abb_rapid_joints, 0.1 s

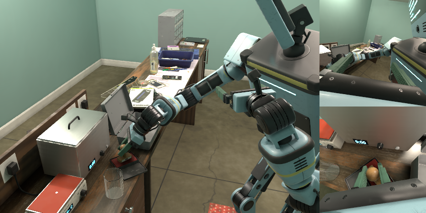R joints 62 33 -37 90 -164 76 52, 650 -325 65, 61 -21 -76, -34 -94 -1, 30. L joints 75 13 -12 110 -66 87 -22, 400 50 455, -32 -94 -9, -95 32 5, 110. Torso joints 421. Camera 995 633 816, -43 -77 -47, -88 48 0
T_ROB_R: MoveAbsJ [61.7,33.2,-36.9,90.1,-164.3,76.1,51.8], vmax, fine, tool0;
T_ROB_R: g_MoveTo 29.5;
T_ROB_L: MoveAbsJ [75.4,13.4,-11.8,110.4,-65.7,87.0,-22.2], vmax, fine, tool0;
T_ROB_L: g_MoveTo 110.0;
Set_torso [421.4];

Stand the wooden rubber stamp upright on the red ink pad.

T_ROB_R: MoveAbsJ [61.8,33.6,-37.8,89.7,-164.0,75.2,52.3], vmax, fine, tool0;
T_ROB_R: g_MoveTo 0.0;
T_ROB_L: MoveAbsJ [75.5,13.4,-11.8,110.3,-65.7,87.0,-22.2], vmax, fine, tool0;
